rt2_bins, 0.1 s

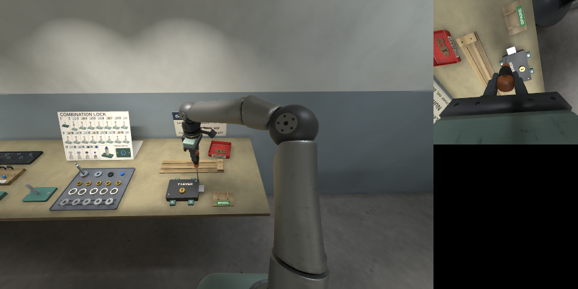R 539 255 230, 0 -1 -100, -98 21 0, 31. Camera 17 152 749, 76 1 -65, 1 -100 0

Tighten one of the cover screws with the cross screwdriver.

0 129 128 128 128 128 128 203
